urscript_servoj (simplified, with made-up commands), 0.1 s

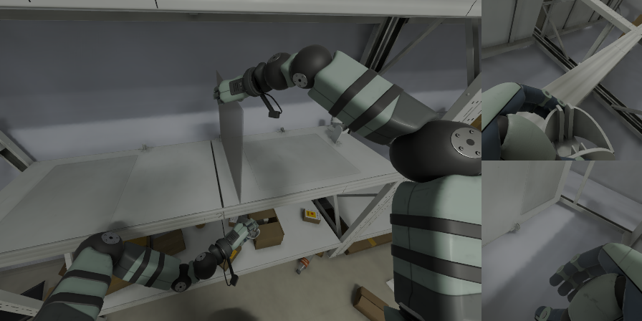R joints 130 23 80 69 38 -21 -139, 652 -23 1375, 87 9 -48, -13 99 -5, 24, tips 12 21 104, 18 58 105, 3 57 105, -10 58 102. L joints 73 23 46 110 -57 26 -122, 440 -82 951, 46 -60 -65, -42 50 -76, 45, tips 12 -8 104, 20 -67 106, 5 -65 105, -8 -36 47. Torso joints 802. Base. Head -6 39. Camera 143 -8 1546, 77 -8 -63, -10 -99 0
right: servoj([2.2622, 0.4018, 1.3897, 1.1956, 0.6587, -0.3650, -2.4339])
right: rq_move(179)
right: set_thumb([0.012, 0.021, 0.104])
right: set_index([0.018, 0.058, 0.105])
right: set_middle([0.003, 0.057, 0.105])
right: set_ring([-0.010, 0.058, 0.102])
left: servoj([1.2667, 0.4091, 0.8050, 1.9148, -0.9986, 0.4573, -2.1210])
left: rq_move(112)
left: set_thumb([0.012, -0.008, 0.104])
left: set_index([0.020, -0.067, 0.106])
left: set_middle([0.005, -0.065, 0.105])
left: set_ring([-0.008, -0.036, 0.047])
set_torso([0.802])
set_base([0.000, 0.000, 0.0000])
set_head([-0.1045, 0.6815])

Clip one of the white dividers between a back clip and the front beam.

right: servoj([2.2897, 0.5100, 1.4597, 1.4056, 0.7215, -0.2800, -2.3785])
right: rq_move(178)
left: servoj([1.2061, 0.3806, 0.8718, 1.9391, -1.0840, 0.5351, -2.1156])
left: rq_move(158)
left: set_thumb([0.015, -0.044, 0.094])
left: set_index([0.019, -0.050, 0.103])
left: set_middle([0.005, -0.048, 0.100])
set_base([0.000, 0.000, 0.0003])
set_head([-0.1030, 0.6813])
